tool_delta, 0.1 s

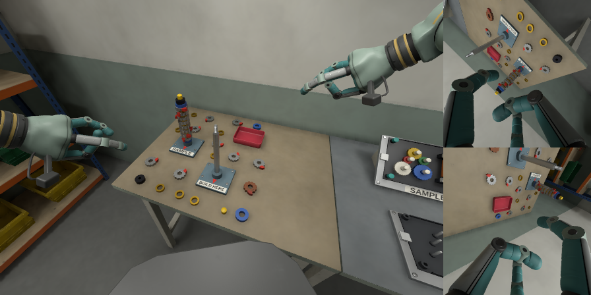R 250 216 443, -54 71 46, -53 -71 47, 65, tips 0 28 102, 41 23 147, -41 24 147. L -271 297 320, 49 71 51, -49 71 -51, 61, tips 0 -28 103, 38 -22 147, -38 -22 147. Base. Head -9 43. Camera 554, 0 68 73, 100 0 0

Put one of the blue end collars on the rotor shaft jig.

R500500500500500500499t500500499i501500500m499500500 L545503544500507507499i500500500m500500500 B500500500
